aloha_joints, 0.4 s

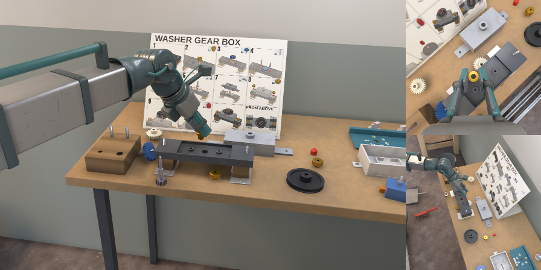R joints 26 91 119 73 -10 -57 -163, 734 -374 102, 44 -38 -82, -65 -76 0, 21. Torso joints 582. Camera -53 -495 507, 87 13 -47, 16 -99 2
[0.458, 1.595, 0.119, 0.073, -0.170, -0.999, -2.847, 0.22, 0.582]

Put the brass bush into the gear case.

[0.498, 1.574, 0.110, 0.064, -0.158, -0.974, -2.865, 0.00, 0.582]
